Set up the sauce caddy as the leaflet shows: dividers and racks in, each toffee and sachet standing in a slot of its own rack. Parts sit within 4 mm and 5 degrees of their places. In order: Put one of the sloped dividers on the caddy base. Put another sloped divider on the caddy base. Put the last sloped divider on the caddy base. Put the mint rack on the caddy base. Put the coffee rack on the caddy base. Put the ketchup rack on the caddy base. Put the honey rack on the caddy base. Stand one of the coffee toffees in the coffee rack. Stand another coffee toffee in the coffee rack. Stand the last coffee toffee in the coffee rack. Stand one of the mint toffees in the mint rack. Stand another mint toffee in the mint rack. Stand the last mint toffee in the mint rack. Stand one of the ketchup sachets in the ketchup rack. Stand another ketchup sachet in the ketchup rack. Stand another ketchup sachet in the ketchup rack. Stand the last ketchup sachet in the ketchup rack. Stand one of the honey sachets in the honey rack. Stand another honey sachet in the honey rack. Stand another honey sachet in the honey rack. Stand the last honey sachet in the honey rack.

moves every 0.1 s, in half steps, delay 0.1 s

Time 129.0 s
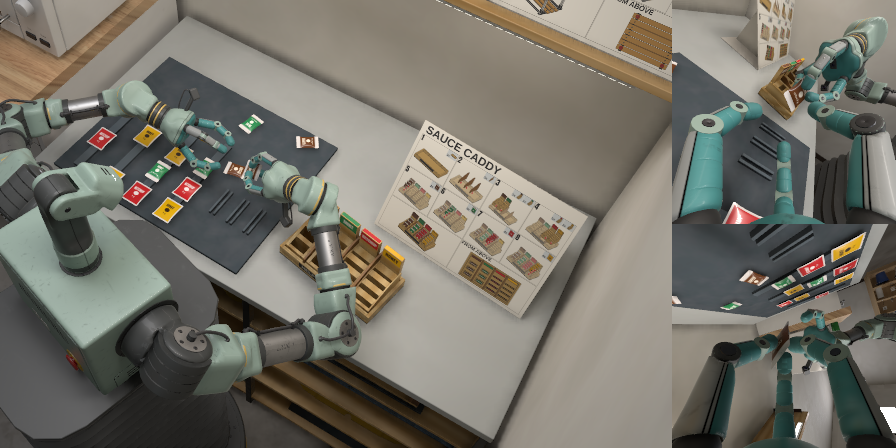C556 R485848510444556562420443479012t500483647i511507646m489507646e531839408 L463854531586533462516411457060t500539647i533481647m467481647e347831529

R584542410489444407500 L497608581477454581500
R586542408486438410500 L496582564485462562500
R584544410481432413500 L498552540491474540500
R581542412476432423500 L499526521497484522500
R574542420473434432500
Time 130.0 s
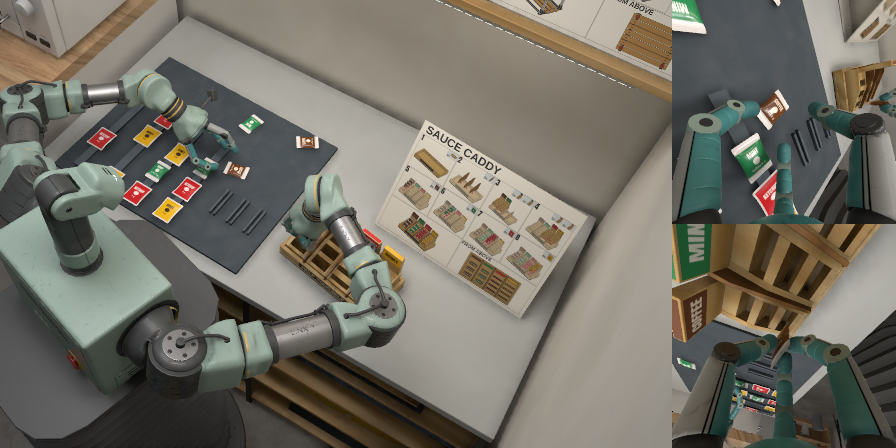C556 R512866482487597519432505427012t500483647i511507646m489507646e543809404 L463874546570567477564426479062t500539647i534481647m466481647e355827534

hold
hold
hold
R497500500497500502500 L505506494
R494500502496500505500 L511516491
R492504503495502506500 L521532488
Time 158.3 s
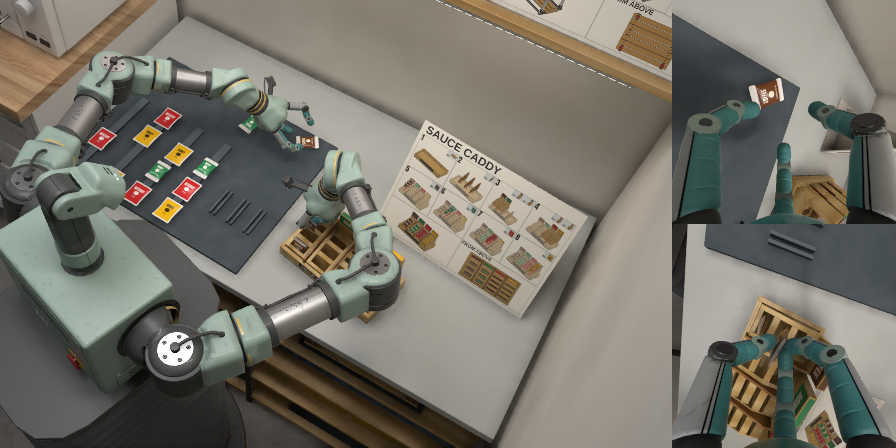C556 R517862491480597511568506574008t500481647i508505645m495506646e540793415 L510873566568572512567432529061t500539647i534481647m467481647e405810540

L509504511
hold
hold
hold
hold
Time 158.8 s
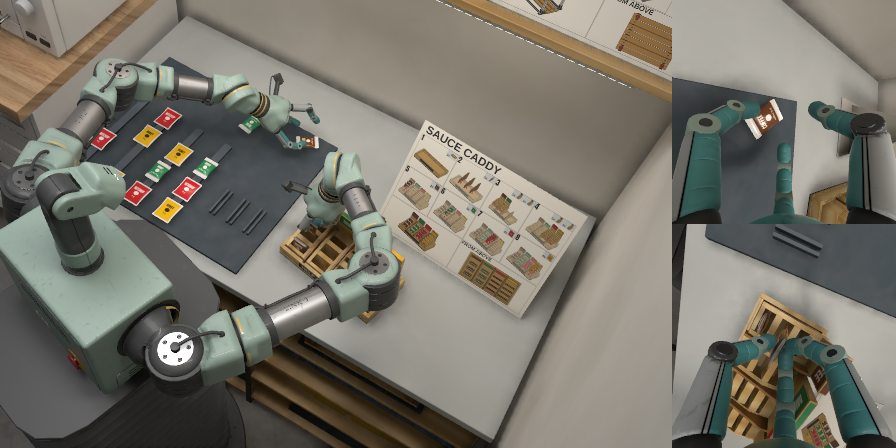C556 R517863490480597511566506575008t500481647i508505645m495506646e540793415 L512874568572568516566427515061t500539647i534481647m467481647e405812540

R499498498
hold
L499496493
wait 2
L499494493
hold
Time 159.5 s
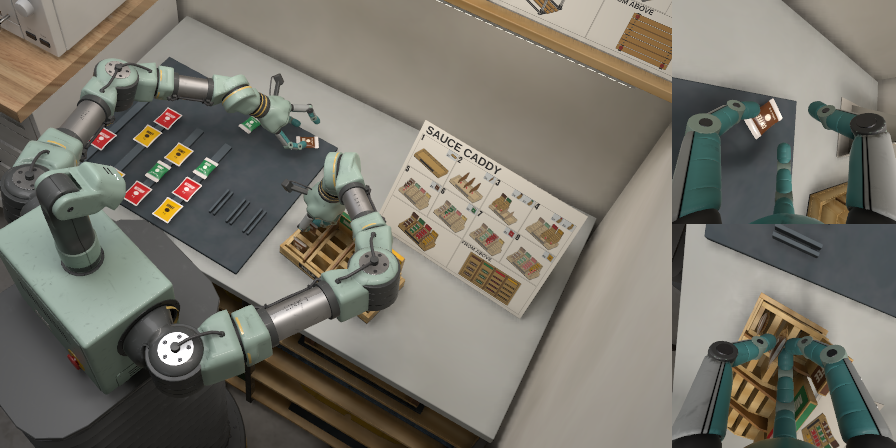C556 R517863490480597511566506574008t500481647i508505645m495506646e540793415 L513874568572568516566427515061t500539647i534481647m467481647e405812540

hold
hold
R502500499500500503500 L503506498
R504502499498502507500 L510516497501502502500
R507508502496502511500 L522532498501504502500
R507512502493504511500 L527544499500506500500
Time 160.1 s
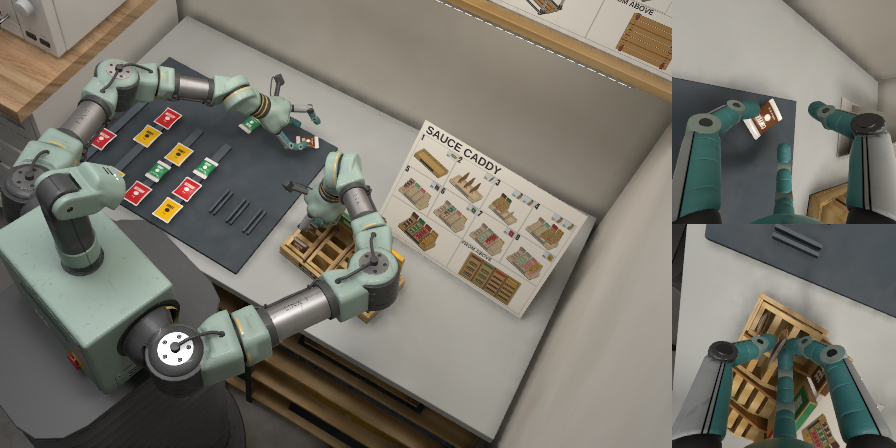C556 R517864491478597510567507574008t500481647i508505645m495506646e539794415 L513875568572568516566427515061t500539647i534481647m467481647e407813539

R506518501 L528546501
R503524498 L526542500500504500500
R505522494 L516528498
R507516489499500498500 L508514497t500496500i496502500m504502500
R505510494491500489500m504494497 L502508496t500488500i489505500m511506500
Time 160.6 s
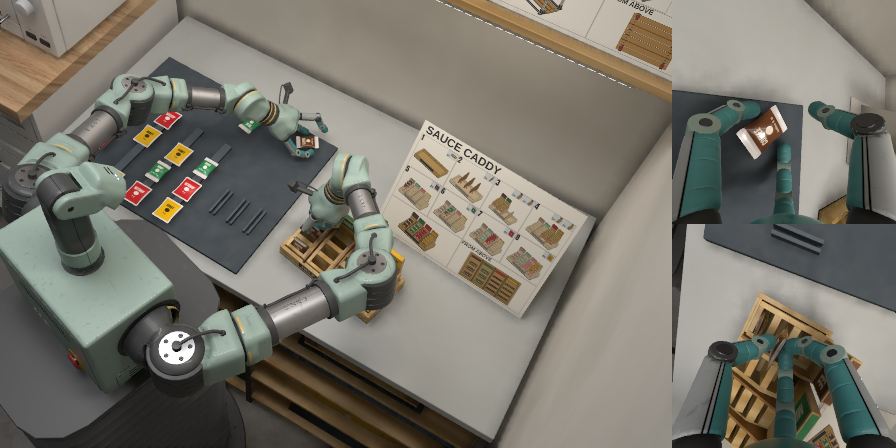C556 R518868491474596507567512573008t500481647i508505645m495506646e539797417 L519883569572568514567427513060t500539647i533482646m467482647e414819535

R497510500481500479500 L501510494t500488500i489505500
R489512509476500473500 Lt500497499i495501499m505501499
R486516511476500473500 Lt500491497i487506495m513506495
R487520510483500478500 Lt500484493i478510490m522510489
R489520506490500487500 Lt500479491i472513486m528513485
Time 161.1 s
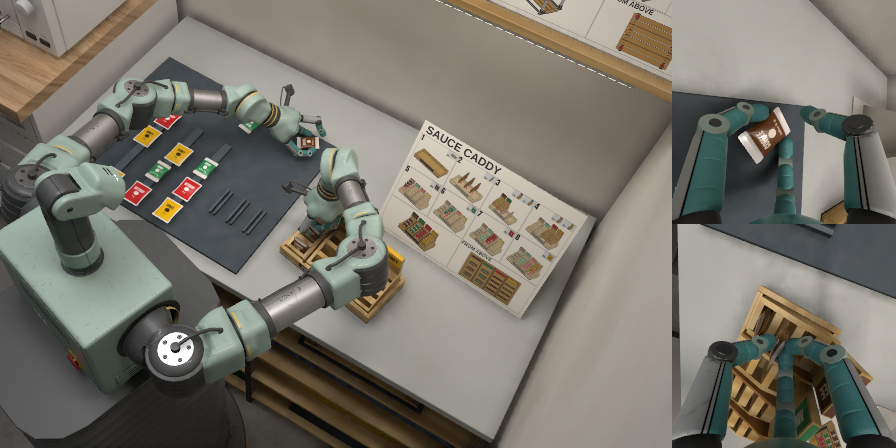C556 R518871491487599496569512572008t500481647i508505645m495505646e533794426 L519885569572568514567427513038t500525645i525489645m475489646e415820535

Li473511486
R496506498 Lt500497499i476507489m524506489
Lt500505503i481502493m520501493
Lt500517509i499492503m501491503
Li499491504m501490504
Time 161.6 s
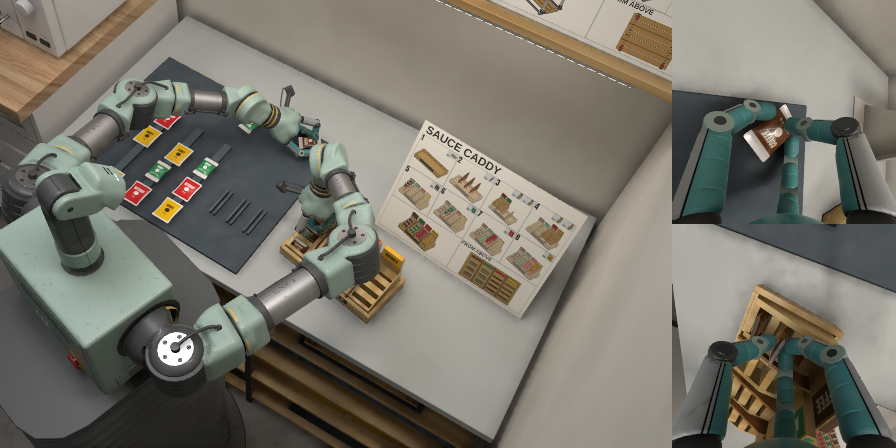C556 R518873492491599493569511571007t500481647i508505645m495505646e531794429 L519885568572568514567427513025t500512640i524495644m475497644e415820535

Li498491503m502490503
Li496493501m504493501
Li495493500m505493500
Rt500505498i497498499m502495498 Lm506493500
R496504495502498499500t500502500i499499500m501498500 L496504495i494494499m507493499
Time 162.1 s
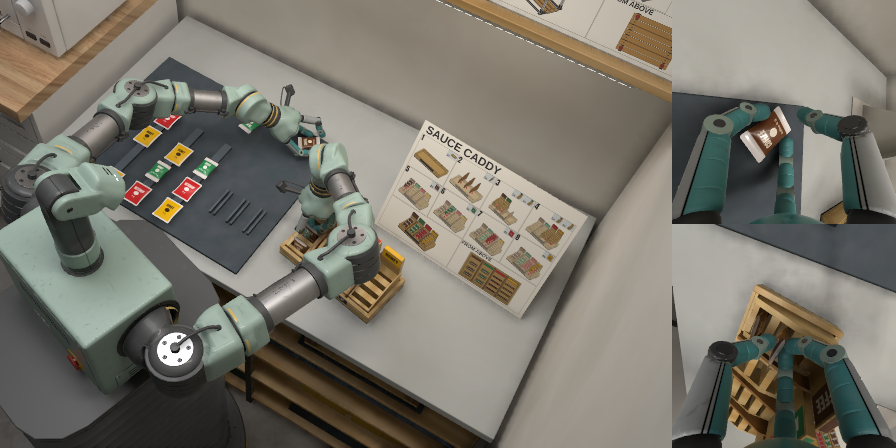C556 R518873492491599493569511571007t500481647i508505645m495505646e531794429 L519884569572568514567427513039t500525646i525488648m474488648e415820535

R495504494505494496500t500499500i501500500m499500500 Lm508494499
R494506492506492495500t500498500i502501500m498501500 Li493495499
R493506491505492494500t500503499i501500500m499498500 Li492496499m509495498
R494506492504494495500t500507497i496497498m503495498
Rt500508497i495496498m504495498 Li491496498m510495497
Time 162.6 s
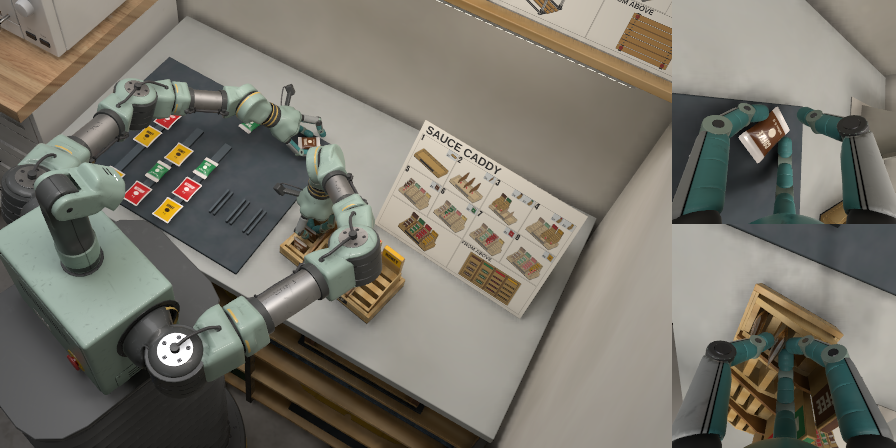C556 R517873492495600496567507574010t500480647i509506645m495506645e532794427 L519884569572568514566426513039t500525646i525486648m475487648e415820535

R495504494500500500500 Lm511495497
R498504494500504500500t500506498 Li490496498
R498504494500508500500 Lm512496497
R498504494498512501500m504495498 Li489497497
R498504494498514501500 Li488497497m513496497
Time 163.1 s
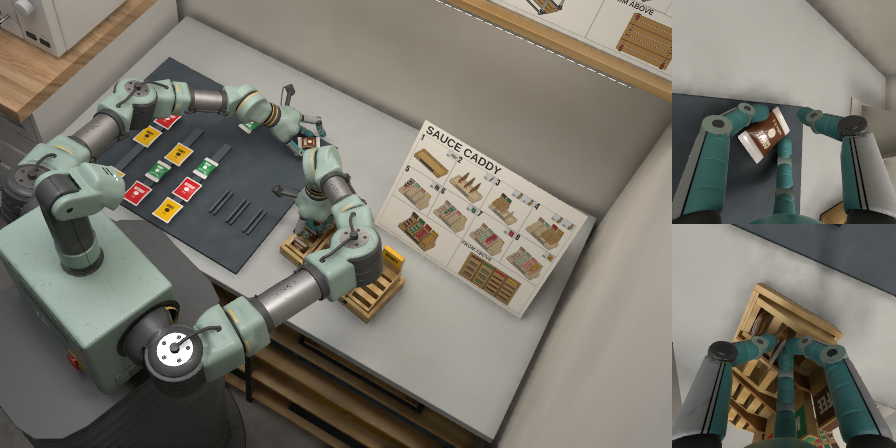C556 R517873491496600497568505573008t500481647i508505645m495506645e533794427 L519884569572568514566426513039t500525646i525487647m475486647e415820535

R498504494498516501500t500504498i496498498m503496498
R498502494t500501499i499499499m501499499 Li487497497m514497497
R498500494t500499500i501500500m499500500
Rt500498500i502501500m498501500 Lm515497496
R499498496t500497500i503502500m496502500 Li486497496
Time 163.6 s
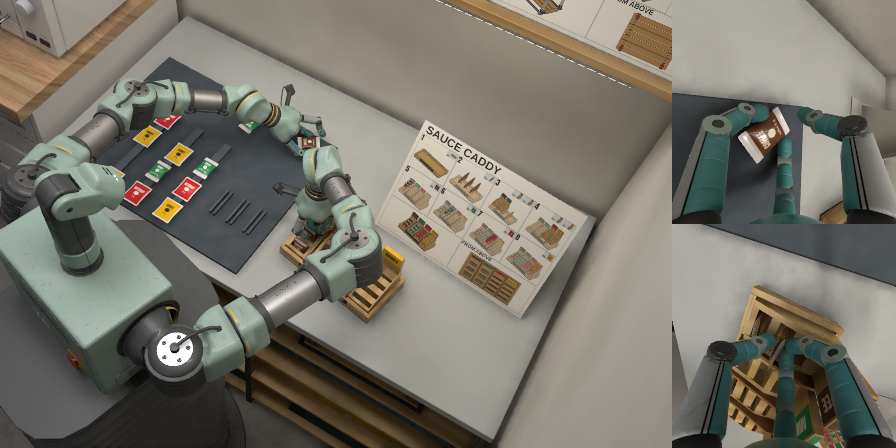C556 R517873491496600497574505567010t500480647i509506645m495506645e533794427 L519884569572568514567426513039t500525646i525487647m475486647e415820535

Li485497496m516497496
hold
Rt500501500i502501501m497501501 Li484498496m517497496
Rt500503500i502501501
Ri502501501 Lm518498495
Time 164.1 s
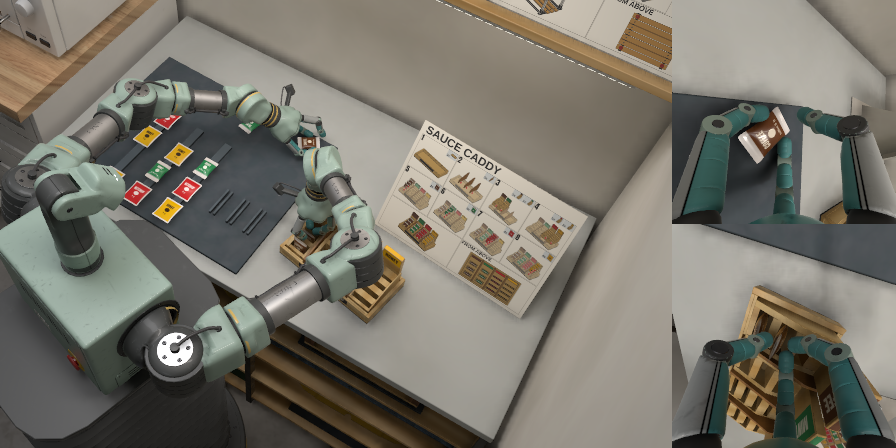C556 R517873491496600496574506567015t500478647i511507645m492508645e533794427 L519884569572568514567426513038t500525646i525487647m475487647e415820535

R500498497500496500500 Li483498495
R502498499502490499500 Lm519498495
R502496499502484499500i502501501 Li482498494
R502496499502482499500t500504500i500499502m498499502 Lm520498494
Rt500505500i498499501m499498501 Li481499494
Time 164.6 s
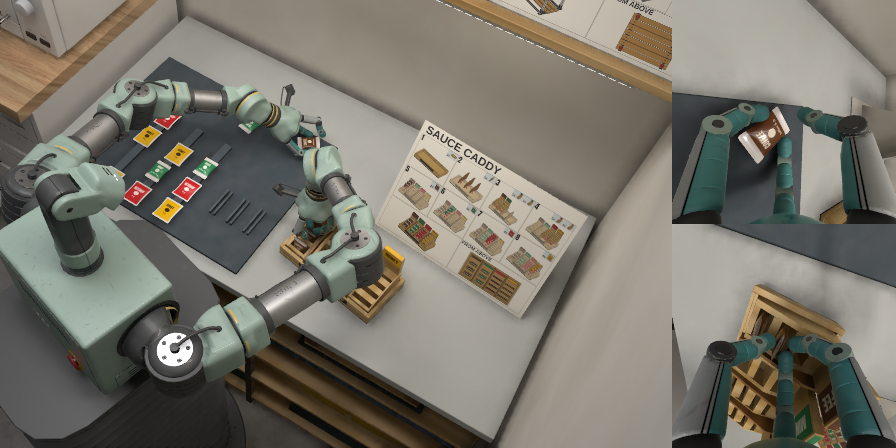C556 R517873491496600497570505571015t500480647i513508646m491508646e533793427 L519884569572568514567426513038t500525646i525487647m475487647e415820535

R500496497500494500500t500505500i497498501
R500498497500500500500t500505500 Li480499494m521498493
R500498497500504500500t500503498i497498498m503497498
R500498497500508500500t500505497i494496496m506496496
R500498497500512500500 Li479499494m522499493
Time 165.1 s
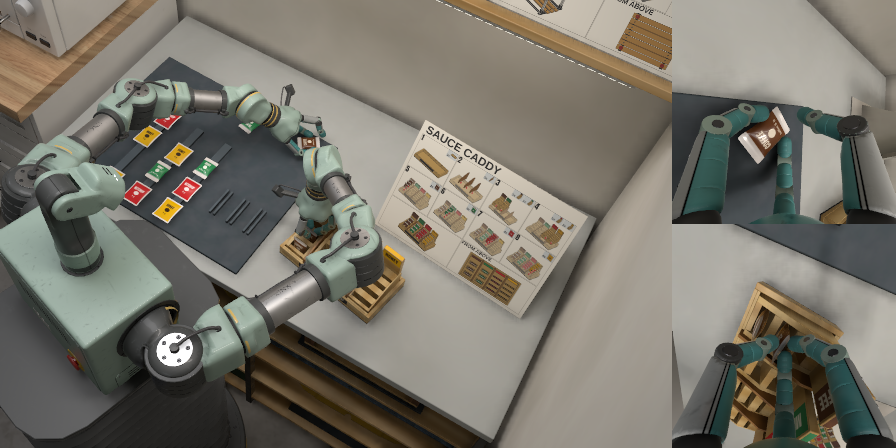C556 R517873491496600497568505573010t500485647i510507646m490507646e533793426 L519884569572568514567426513038t500525646i525487647m476487647e415820535

R500496497500516500500t500506497i495496497m506495497
R499496498500516500500t500504499i497497499m503496499 Li478500493m523499492
R499496498t500501500i500499500m500499500
R499494498t500499500i501501500m498500500
Rt500498500i503502500m497501500 Li477500492m524499491
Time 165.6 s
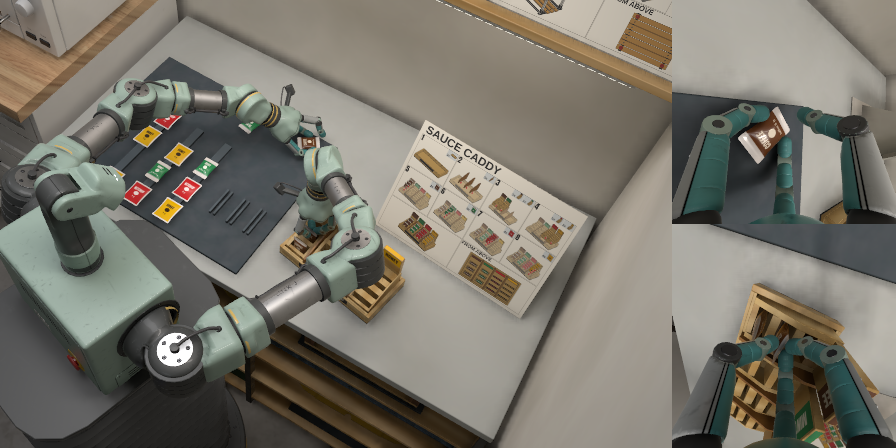C556 R517872491496600497574505567007t500484647i508506645m493506645e533793426 L519884569572568514567427513038t500525646i524487647m476487647e415820535

Rt500497499i504502500m496502500
Rt500496499i504502500m496502500
Rt500498500i505502501m494502501 Li476500492m525499491
Ri505502501m495502501
Rm495501501 Lm525499490
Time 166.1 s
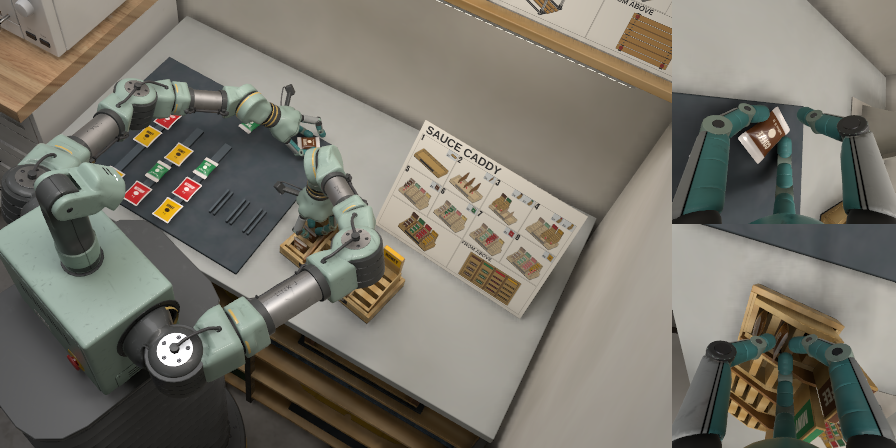C556 R517872491496600497575505566018t500480646i513509646m487509646e533793426 L519884569572568514567427513038t500525646i524487647m476487647e415820535

R499494498i503501501 L495502496i475500491m526500490
R499474498 L495494496
R499450498501502502500t500497500i504502500m496502500e502480496 L495480494i474501491
R494428502502512503500e504472489 L493458491493496501500m527500490
R486418505505528506500i503501500 L490438480484488502500m527501489
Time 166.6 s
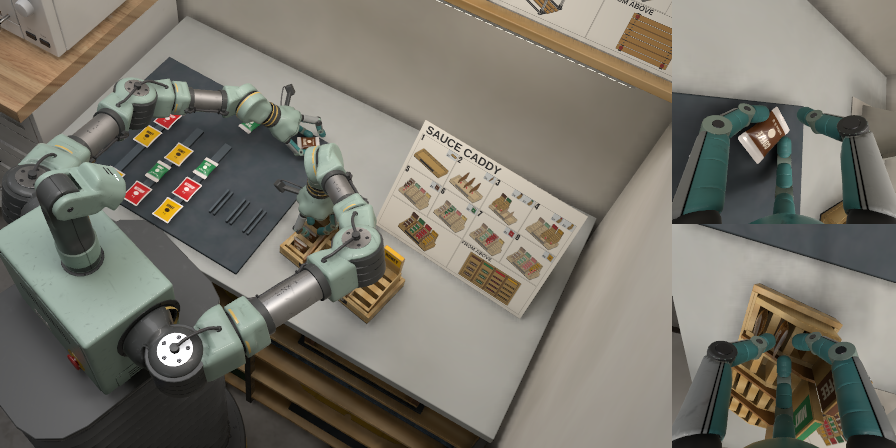C556 R518868491496600497575505566025t500479647i517511646m482510646e534790425 L519883569572568514567427513039t500525646i525485647m476486647e414819535

R473418514510554513500 L478432459462470504500i473503490
R460422523514580522500 L467438437441452508500i472504489
R452426530516600531500 L458446419423434512500m527503488e468454517
R449428535514610537500 L453452410413422515500i472505488m527504488e471460515
R447426536510614543500 L451454407412416517500i471505488
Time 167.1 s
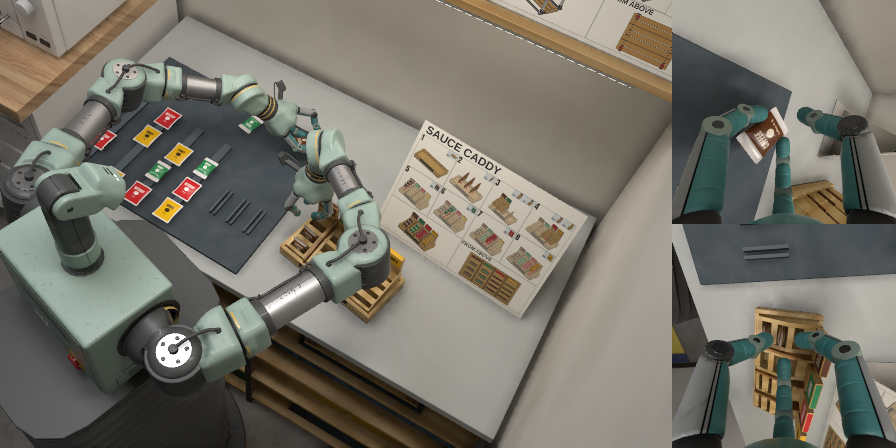C556 R511853496485599509595511529029t500478647i519511646m480511646e536788421 L514872559566575508562440551039t500525646i525485648m476485647e407808540

R447428536507612548500 L449454405412412520500i471505487
R449430535501606550500 L449456405416408525500i471506487m528505487
R453436531500594548500 L448454404417406526500i470506486
R464452523499570538500 L449456405422404530500m528506487
R477470513500544526500 L449456405426402532500i470506486
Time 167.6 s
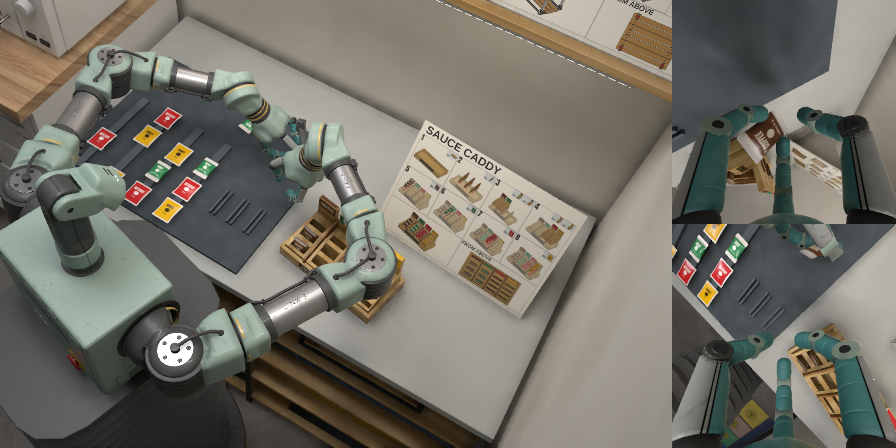C556 R501840504470591529584540463029t500478647i519511646m480511646e538793419 L503865542552586497519491598039t500525646i524485647m476485647e403801542

R488484504 L451456404431400535500i470507486m529506486
R494492499499510506500 L451456404434398539500i470507486
L451456404438396541500m530505486
L452458406442398542500i469507486m530505486e516474498
L458464419452410540500i469507485e518478497
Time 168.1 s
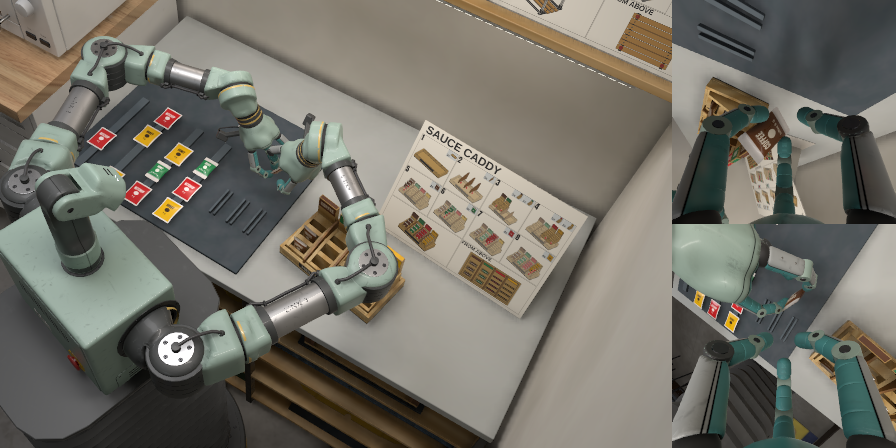C556 R499837505467588533574546451029t500478647i519511646m480511646e538794418 L493857524535593486451530582038t500525646i524486647m476487647e403797542

L467470434464428533500
L477480457479454522500i468507485m531505485
Li468507485
L494494489
Lm532505485
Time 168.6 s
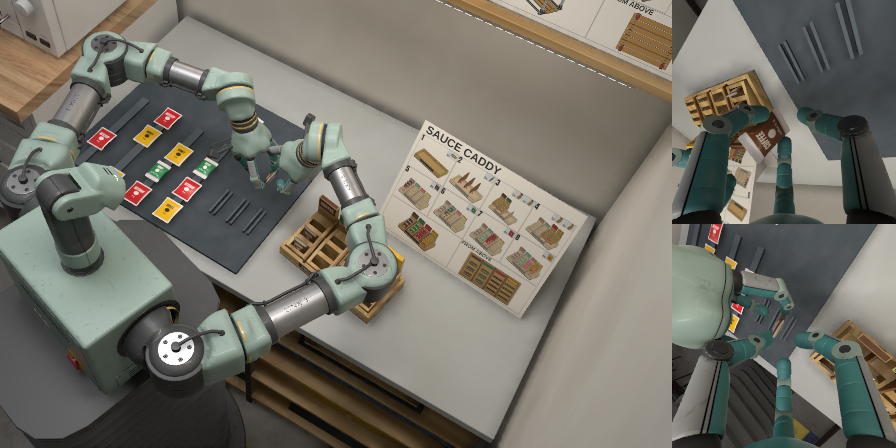C556 R499837505467588533574546451029t500478647i519511646m480511646e538793418 L487853514525595480419532550037t500525646i524487647m476487647e404794542

Li467507484
hold
Lm532505484
Li466508484m533505484
hold
L500498500i466508483
hold
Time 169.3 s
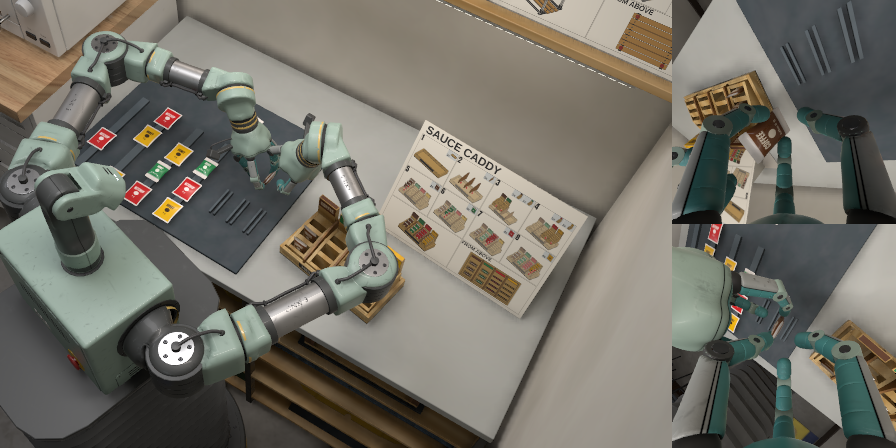C556 R499837505467588533574546451029t500478647i519511646m480511646e538793418 L487853514525595480419532550037t500525646i524488647m476487647e404794542

Li465507483m534505483
hold
hold
R496508501504500505500
R491520505505498509500 Lm535506483
R483538511508498514500 Li464506482
